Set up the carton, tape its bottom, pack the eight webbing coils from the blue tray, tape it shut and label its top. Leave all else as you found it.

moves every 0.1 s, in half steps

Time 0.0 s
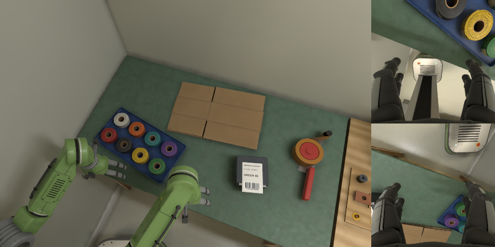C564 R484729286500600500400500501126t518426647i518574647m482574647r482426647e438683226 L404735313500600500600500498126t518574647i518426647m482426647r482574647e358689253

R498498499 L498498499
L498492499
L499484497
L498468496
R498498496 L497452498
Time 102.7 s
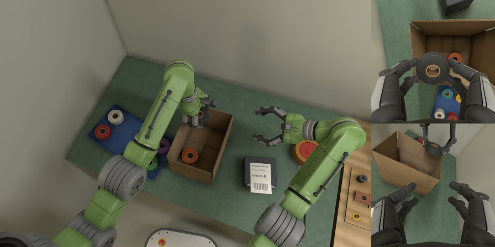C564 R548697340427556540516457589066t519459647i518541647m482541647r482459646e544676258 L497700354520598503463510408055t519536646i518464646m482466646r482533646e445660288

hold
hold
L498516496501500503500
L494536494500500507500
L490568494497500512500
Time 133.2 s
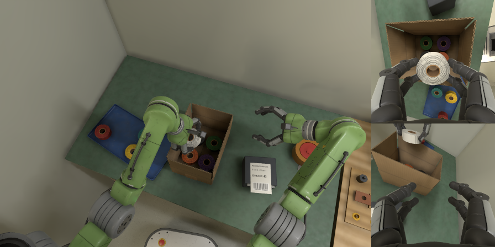C564 R548697340427556540516457589066t519459647i518541647m482541647r482459646e544675258 L488700333524596514463522410055t519536647i518464647m482466646r482534646e434677268

hold
L498498496
hold
L497510498499500502500
L496528500496500507500
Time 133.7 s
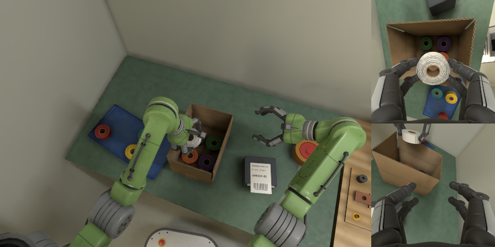C564 R548697340427556540516457589066t519459647i518541647m482541647r482459646e544675258 L488701333524596514463522410055t519536647i518464647m482466646r482534646e434678268

L495558501492498514500
L494590503488498521500
L492610502486498524500
L489616498486498524500
L488608493489498519500
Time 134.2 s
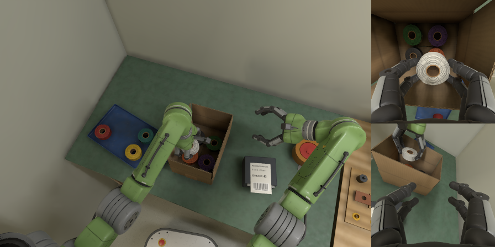C564 R548697340427556540516457589066t519459647i518541647m482541647r482459646e544675258 L486722333508600504462507408055t519536647i518464647m482466646r482534646e438683271

L489596491493500512500
L492578493
L496560495
L497540498
L498524499
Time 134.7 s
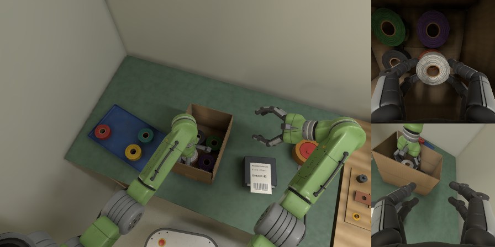C564 R548697340427556540516457589066t519459647i518541647m482541647r482459646e544675258 L485744332500600500462500407055t519536647i518464647m482466646r482534646e438690271

L498510499
hold
hold
hold
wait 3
L497500501
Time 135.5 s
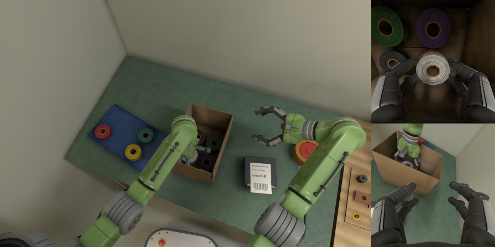C564 R548697340427556540516457589066t519459647i518541647m482541647r482459646e544675258 L485746332501600500462500407055t519536647i518464647m482466646r482534646e438691270

hold
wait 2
L498496496t500494499i500508499m500506499r500494499
L498494496t500499500i500501500m500501500r500499500
L498492499t500501500i500499500m500499500r500501500
L498490499t500502500i500499500m500499500r500502500
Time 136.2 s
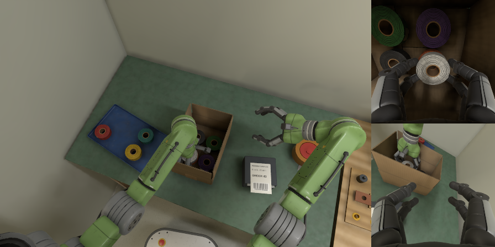C564 R548697340427556540516457589066t519459647i518541647m482541647r482459646e544675258 L485745332501600500462500407058t519537647i518463647m482465646r482535646e438690271

L498478499t500502500i500498500m500498500r500502500
L497462498t500503500i500497500m500497500r500503500
L500432500502500497500t500506500i500493500m500492500r500508500
Re501498503 L502404501504500493500i500495500r500507500e501472505
Re502504504 L503384502508500486500e495468501
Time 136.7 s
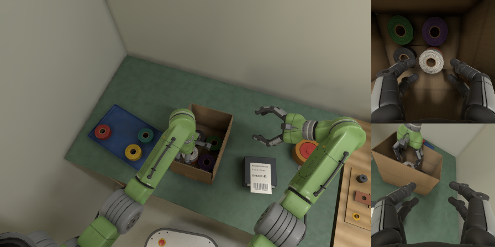C564 R548697340427556540516458589066t519459647i518541647m482541647r482459646e544675258 L485732333503600502462503407069t519543647i518457647m482459646r482541646e438686271

L506378501512502479500e489468496
L500378500514502476500t499500500e485470494
Re501500503 L487390502514502476500e479472493
Re501504503 L457428515509504484500e475480499
Re501504503 L427468532503504495500e471490511
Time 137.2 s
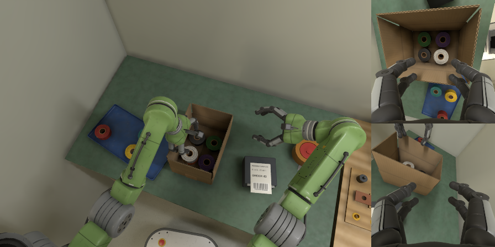C564 R548697340427556540516457589066t519459647i518541647m482541647r482459646e544676258 L483703335522597513462521410071t518544647i518457647m482457646r482543646e433679269

L401502544498504503500
L387520548496504507500
L382532545498506508500
L382536541498506508500
L382538536497504510500
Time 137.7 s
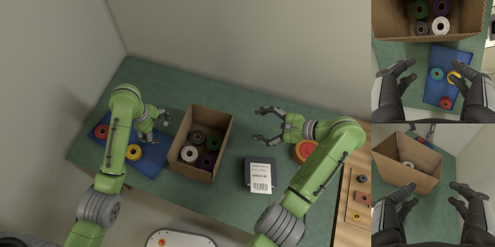C564 R548697340427556540516458589066t519459647i518541647m482541647r482459646e544676258 L458708346519598510458517411071t518544647i518457647m482457646r482543646e424679273

L382542533497504510500
L382546533497506510500
L384548533497506510500
L385550531497506510500
L384552530498506511500
